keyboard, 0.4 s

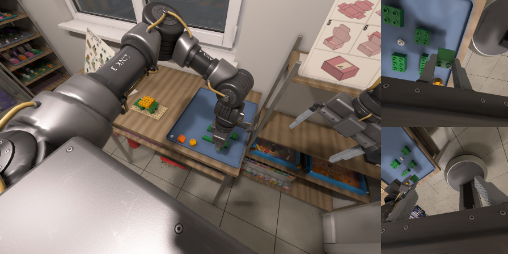R 325 339 218, -21 98 7, 64 19 -75, 110. L 119 545 332, 0 100 0, -44 0 -90, 30. Camera 626, 0 79 61, 100 0 0

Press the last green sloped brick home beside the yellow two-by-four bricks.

L> a72 r22 w54 q27 x29
